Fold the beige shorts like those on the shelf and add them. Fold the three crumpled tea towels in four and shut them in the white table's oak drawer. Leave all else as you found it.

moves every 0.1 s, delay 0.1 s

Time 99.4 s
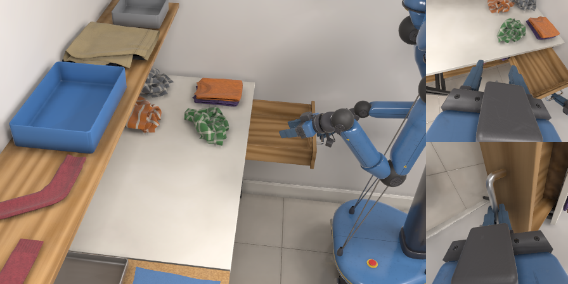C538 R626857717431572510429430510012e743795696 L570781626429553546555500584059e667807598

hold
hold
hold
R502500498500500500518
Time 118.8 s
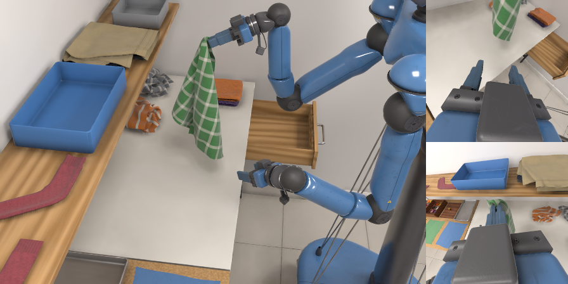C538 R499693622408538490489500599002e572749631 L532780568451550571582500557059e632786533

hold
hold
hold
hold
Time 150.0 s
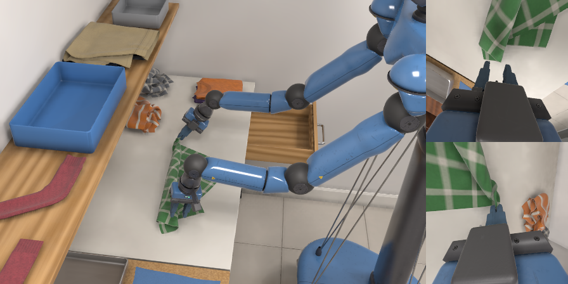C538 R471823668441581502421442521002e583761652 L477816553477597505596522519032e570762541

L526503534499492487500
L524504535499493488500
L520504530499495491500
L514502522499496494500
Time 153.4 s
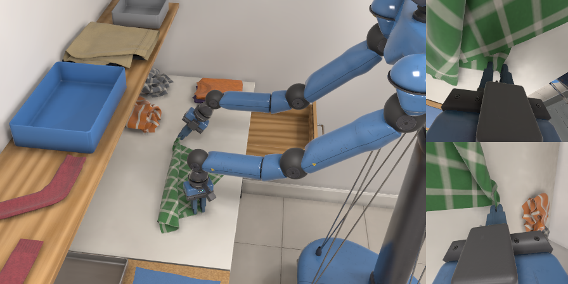C538 R471823668441581502421442521002e583761652 L492832573500600500594500533014e567757551

hold
hold
L501503499500500499494
L501503499500500499494
L501503500500500500494
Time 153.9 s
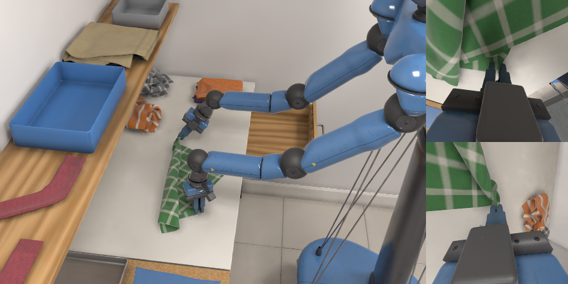C538 R471823668441581502421442521002e583761652 L492832573500600500594500533012e567757551

hold
hold
hold
hold
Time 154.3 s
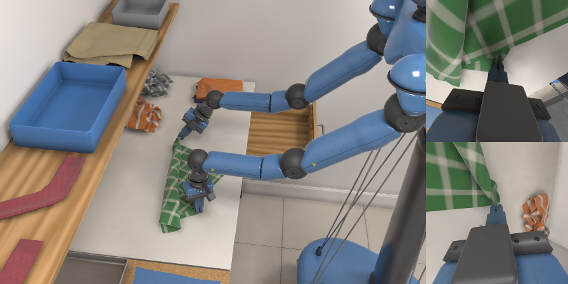C538 R471823668441581502421442521002e583761652 L492832573500600500594500533003e567757551

L501503499500500499495
hold
hold
L502503499500500500500
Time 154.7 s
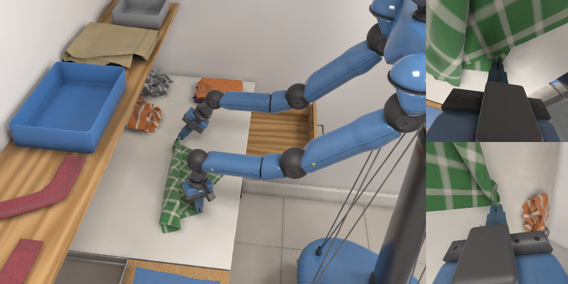C538 R471823668441581502421442521002e583761652 L492832573500600500594500533002e567757551

hold
hold
hold
R500497500 L501498499500501501500
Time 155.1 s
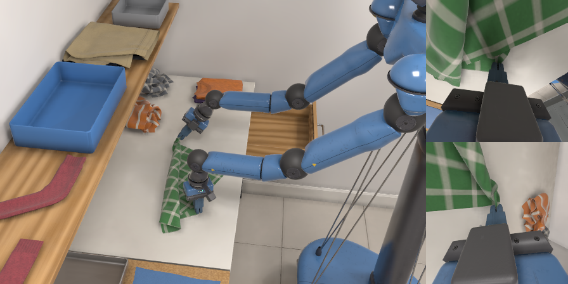C538 R471823668441581502421442521002e583761652 L492832573500600501594500533002e567758551

R501494499501499500500 L501493499500502502500
R503490498501499499500 L501485498500502504500
R505486497501499499500 L501479498500503505500
R506482497501498499500 L502475497500504506500
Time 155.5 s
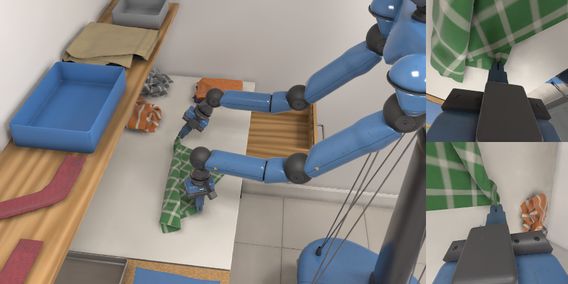C538 R472820668442581502420443520002e584762651 L492828572495600501595504531002e571761550

R508481497501498499500 L502473497500505507500
R509480497501498499500 L502473496500505507500
R509479496501498499500 L502472496500505507500
R510479496501498499500 L502472495500505507500
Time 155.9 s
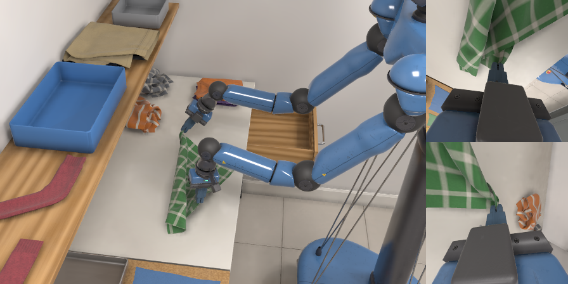C538 R475811666443582502419443517002e587765650 L493816571485599502596514524002e577767548

R511478496501499499500 L503471495500504507500
R512477496501499500500 L503471495500504507500
R512476495501499501500 L503470495499505508500
R513475495502500502500 L503470494499505508500
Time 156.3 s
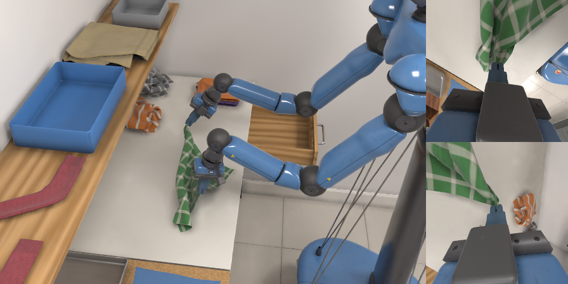C538 R480801664443582502419443515002e591768649 L494803569474597503595525517002e582771547

R514474495502500502500 L504470494499504509500
R516472494501500503500 L505469493498504509500
R517472493501500503500 L505468493498505509500
R519471493501500503500 L505468493498505509500
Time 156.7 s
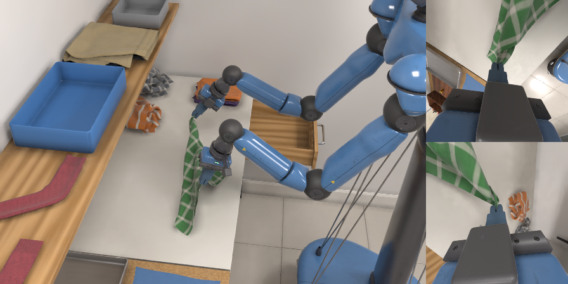C538 R487790662440580504421440513002e596771648 L496790566462592504592538510002e586773545

R520470494501500503500 L506468492498504509500
R521469493502500503500 L507468491499504509500
R523469492502500503500 L507468491499505509500
R524467492501500503500 L507467491498505509500
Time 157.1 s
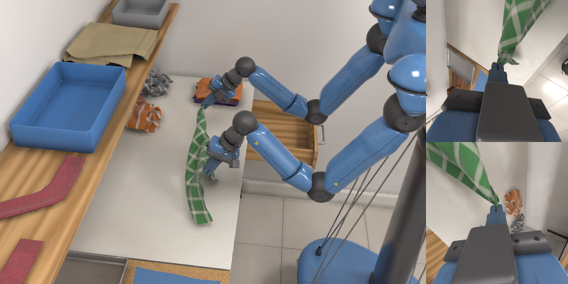C538 R497775658435576506425435512002e601775646 L499774562448585506585552502002e589775544

R525467492501500502500 L508466491498504509500
R526466492502500502500 L509466490499504509500
R527465491502500503500 L509466490499505509500
R526466491501500503500 L508467490498505509500
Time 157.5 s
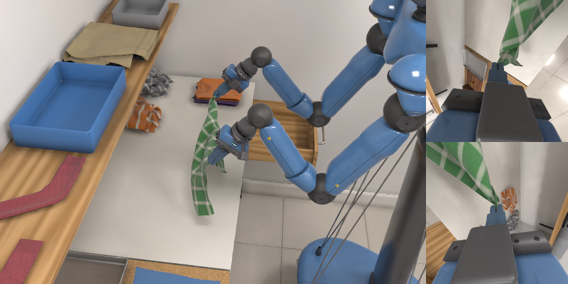C538 R509760654432573508428432511002e603776644 L503759558437577508577563495002e589775542

R524469492501500502500 L508470491498504508500
R519475494501499502500 L507477493499503506500
R513482495 L504484495499502504500
R507491497 L502492498
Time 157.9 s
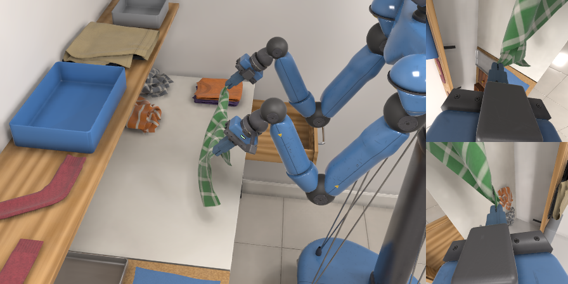C538 R518749651430571509430430509002e601775643 L505748554431571510571570490002e587775541

R502497500
L500499500
L500499500
hold
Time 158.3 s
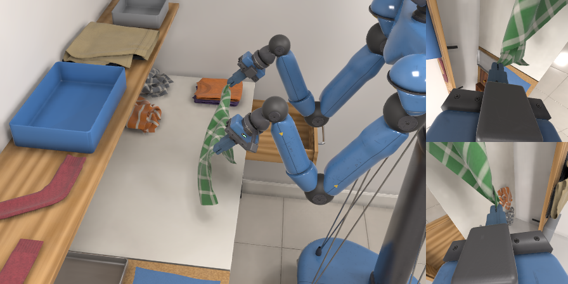C538 R518748651430571508429430509002e601775643 L505748554430571509571570490002e587774541

hold
hold
hold
hold
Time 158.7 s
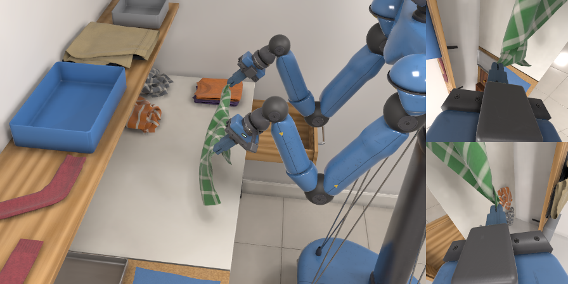C538 R518748651430571508429430509002e601775643 L506748554430571510571570490002e587774541

hold
hold
hold
hold
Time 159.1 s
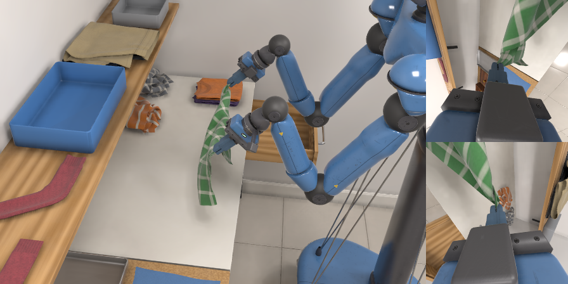C538 R518748651430571508429430509002e601775643 L506748554430571510571570490002e587774541

hold
hold
hold
hold
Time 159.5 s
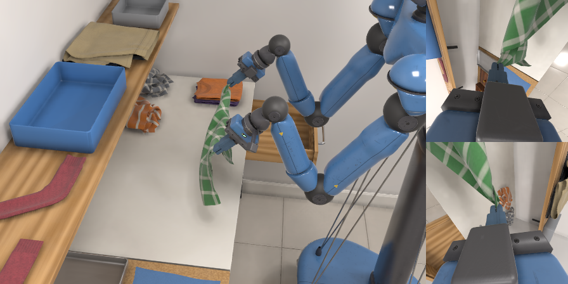C538 R518748651430571508429430509002e601775643 L505748554430571510571570490002e587774541

hold
hold
hold
hold
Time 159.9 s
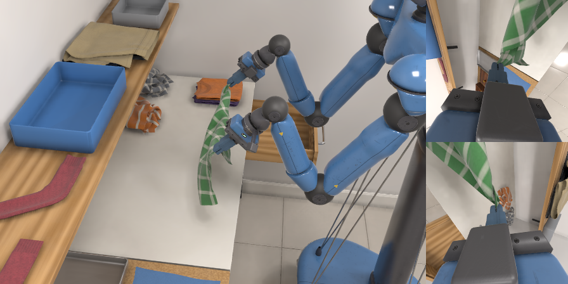C538 R518748651430571508429430509002e601775643 L506748554430571510571570490002e587774541

hold
hold
hold
hold
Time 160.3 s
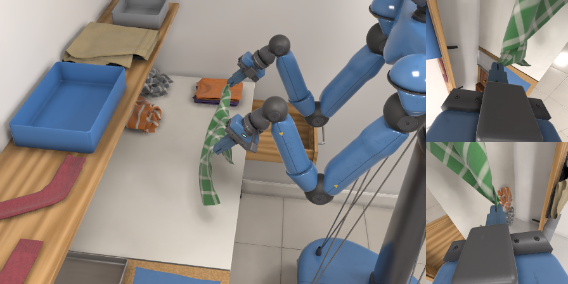C538 R518748651430571508429430509002e601775643 L505748554430571510571570490002e587774541

hold
hold
hold
R500506499 L500506500
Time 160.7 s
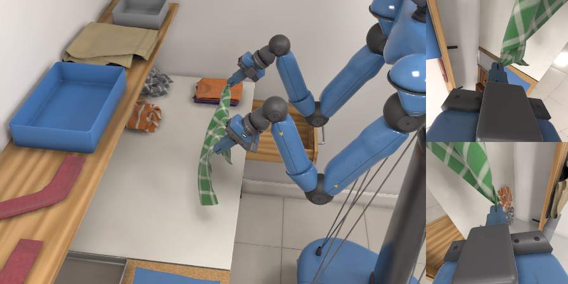C538 R518748651430571508429430509002e601775643 L505748554430571510571570490002e587774541

R500513499 L500513500
R499519500 L500520500
R498525501 L498525500
R497529501 L497529500500500500500
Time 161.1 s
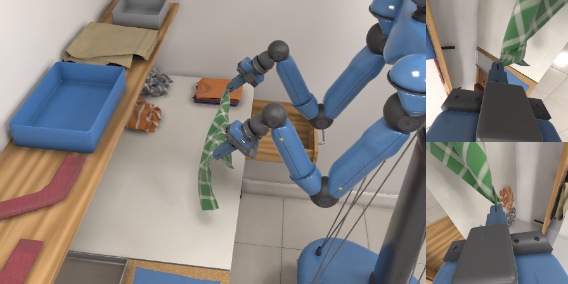C538 R518755651430571508429430509002e605777643 L505754554431571509571570490002e591777540

R496530501500500499500 L496530501500500499500
R495529501 L494529501
R493528501500500499500 L493528501500500499500
R489526501500500499500 L490527501
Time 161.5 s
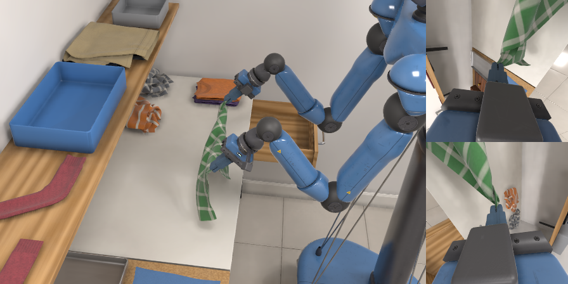C538 R515769652431572508428431510002e614781642 L502769555432572509572569490002e600781539

R486525501500500499500 L487525502500500499500
R483524502500500499500 L483524502500500499500
R481523502500500499500 L480523502500500499500
R480522503500500499500 L480522502500500499500
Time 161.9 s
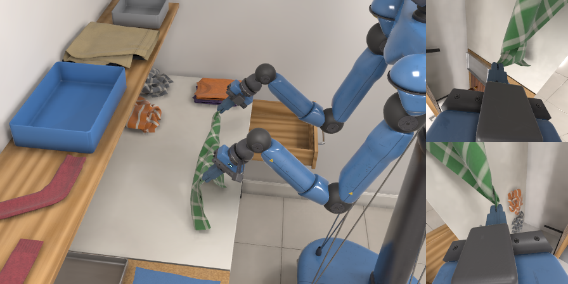C538 R509779652433574508427432510002e615781642 L496779556433574509573568490002e601781538

R481523503500500499500 L481522502499500499500
R481523502500500498500 L481523502499500499500
R481522502 L481522503500500498500
R481522502500500499500 L481522502
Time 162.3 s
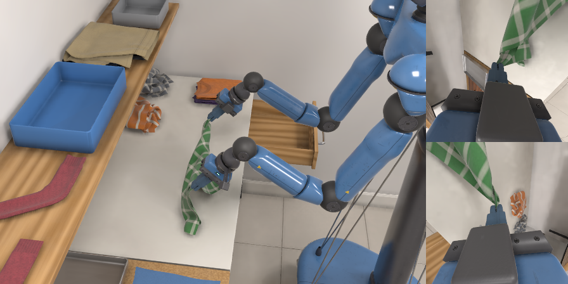C538 R500789653435575508425434510002e611780643 L487789557435575509575566490002e597780539

R481523503500500498500 L480523502500500499500
R480522503500500498500 L480523502499500498500
R479523503500500498500 L480522502
R479523503 L479522503500500499500
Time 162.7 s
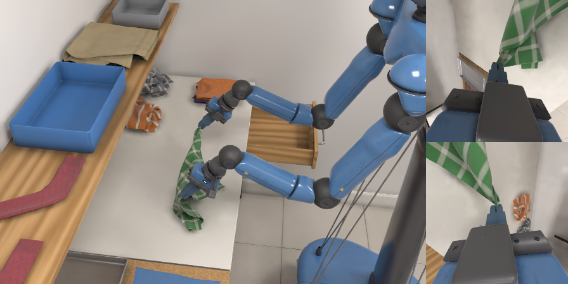C538 R490801655437577508423437510002e604777643 L477801558437577508577563490002e590776540

R479522502500500499500 L479522503500500498500
R479522502500500498500 L479522502
R478521503500500498500 L478522502500500499500
R477521503499500498500 L477522503500500498500
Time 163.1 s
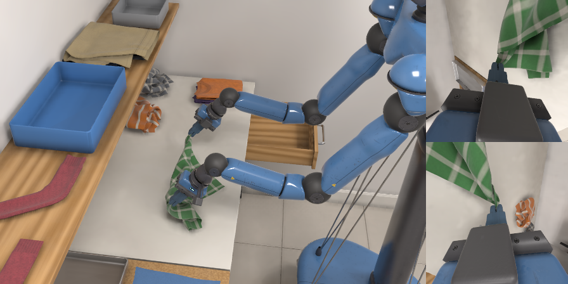C538 R481810656439579508422438510002e598773644 L469810559439579508578562490002e584773541

R477522503 L477521503
R478521503500500499500 L478520503499500498500
R480518502500500498500 L480518502
R484513502 L485513502500500499500
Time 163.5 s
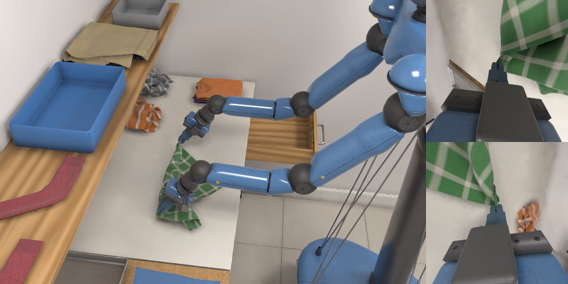C538 R471820657441580507421440511002e587765645 L459819561441581508580559489002e573765543

R490509501 L490509501
R496504500 L495504500
R499500500
hold
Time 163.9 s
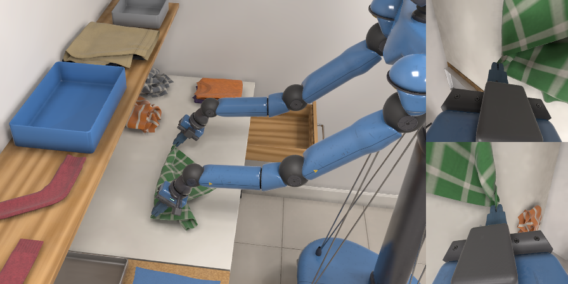C538 R467823658441581507420441511002e580759646 L455823561442581508580559489002e566758544

hold
hold
hold
L500499500500500500528
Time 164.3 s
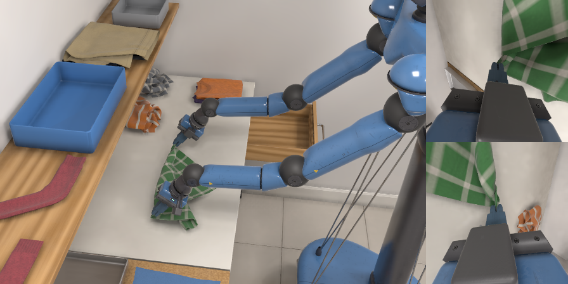C538 R467823658441581507420441511002e580758646 L455823561442581508580559489002e566758544

hold
L500498500
hold
L500498500
R500500500500500499500 L501497500
